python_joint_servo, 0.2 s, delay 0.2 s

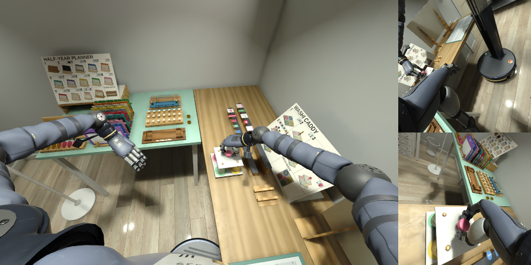R joints 61 22 -90 62 98 -39 -46, 575 -44 121, -1 -1 -100, 29 96 -1, 26, tips 15 26 124, 24 67 125, 6 68 126, -10 43 55, -22 42 51. L joints 54 68 -81 76 120 -76 -117, 408 408 170, 0 0 -100, 38 92 0, 96, tips 15 34 108, 21 -127 110, 4 -128 111, -12 -128 107, -30 -123 86. Torso joints 912. Base. Head 12 50. Camera 125 16 799, 63 13 -77, 21 -98 0
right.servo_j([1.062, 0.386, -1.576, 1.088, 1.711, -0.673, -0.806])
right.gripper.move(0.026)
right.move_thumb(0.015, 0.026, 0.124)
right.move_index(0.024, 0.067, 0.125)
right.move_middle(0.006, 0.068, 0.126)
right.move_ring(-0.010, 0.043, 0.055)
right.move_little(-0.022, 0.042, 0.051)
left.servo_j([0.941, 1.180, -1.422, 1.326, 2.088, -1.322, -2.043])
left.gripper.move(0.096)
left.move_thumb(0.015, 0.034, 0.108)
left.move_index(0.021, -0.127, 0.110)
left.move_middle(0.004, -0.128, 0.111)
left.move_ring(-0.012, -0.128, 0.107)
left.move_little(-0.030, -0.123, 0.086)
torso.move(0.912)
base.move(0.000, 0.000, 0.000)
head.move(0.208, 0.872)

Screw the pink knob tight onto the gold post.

right.servo_j([1.028, 0.449, -1.592, 1.299, 1.028, -0.570, 0.198])
right.gripper.move(0.011)
right.move_thumb(0.016, 0.045, 0.119)
right.move_index(0.022, 0.057, 0.123)
right.move_middle(0.006, 0.057, 0.122)
right.move_ring(-0.010, 0.044, 0.055)
right.move_little(-0.021, 0.042, 0.051)
left.servo_j([0.941, 1.180, -1.422, 1.326, 2.088, -1.322, -2.042])
left.move_thumb(0.015, 0.034, 0.109)
left.move_ring(-0.012, -0.129, 0.107)
left.move_little(-0.029, -0.123, 0.087)
base.move(0.000, 0.000, -0.001)
